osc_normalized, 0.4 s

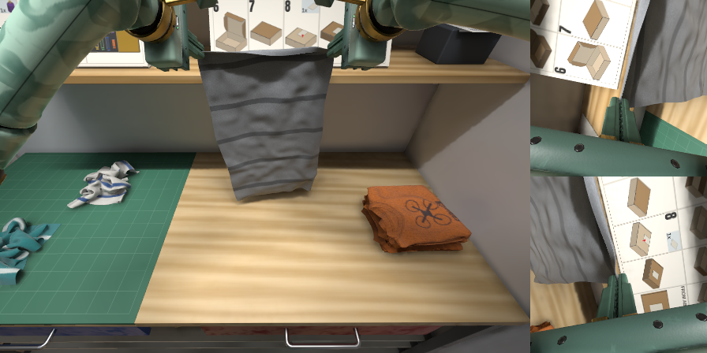R 632 -131 1254, 84 17 -52, 53 0 85, 2. L 631 131 1251, 83 -18 -53, -53 1 -85, 2. Base. Head 0 43. Camera 155 0 1368, 73 0 -68, 0 -100 0

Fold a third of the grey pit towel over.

[-0.373, -0.001, -0.246, 0.004, 0.346, -0.005, 0.94, -0.373, 0.002, -0.242, -0.008, 0.335, 0.006, 0.95, 0.000, 0.000, 0.000, 0.000, 0.000]
